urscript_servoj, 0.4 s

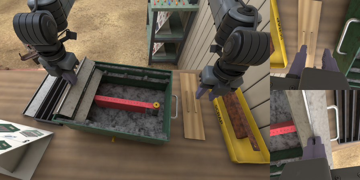R joints -25 0 0 120 -6 -96 11, 289 -238 231, 0 -1 -100, -9 -100 1, 4. L joints -21 0 0 117 -3 -95 -2, 309 241 223, 0 0 -100, -9 -100 0, 34. Torso joints 763. Base. Camera 558 24 640, -51 -6 -86, -9 100 -1
servoj([-0.4278, -0.0037, -0.0011, 2.0982, -0.1032, -1.6729, 0.1894]) # right
rq_move(245) # right
servoj([-0.3718, -0.0046, -0.0001, 2.0360, -0.0604, -1.6595, -0.0311]) # left
rq_move(163) # left
set_torso([0.763])
set_base([0.000, 0.000, 0.0000])

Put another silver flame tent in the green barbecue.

servoj([-0.3220, 0.1038, -0.3225, 2.0281, -0.0694, -1.6916, 0.4921]) # right
rq_move(255) # right
servoj([-0.3717, -0.0051, 0.0002, 2.0355, -0.0604, -1.6586, -0.0315]) # left
